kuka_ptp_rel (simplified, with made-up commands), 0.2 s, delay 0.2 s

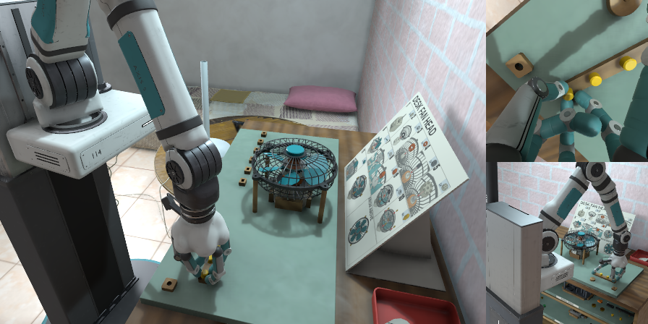R joints 17 29 123 0 28 -32, 472 -126 40, 0 0 -100, 97 26 0, 15, tips 0 -11 146, 110 -36 130, 11 15 148, -10 14 147, 20 7 93. Torso joints 674. Base. Camera 731 -505 567, -35 78 -52, 91 41 0

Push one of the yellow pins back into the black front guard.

GRIP(0.0)
SET_thumb({thumb_x 0.0, thumb_y 10.9, thumb_z -8.1})
SET_middle({middle_x -0.6, middle_y -2.8, middle_z -2.1})
SET_ring({ring_x 2.5, ring_y -3.6, ring_z -2.0})
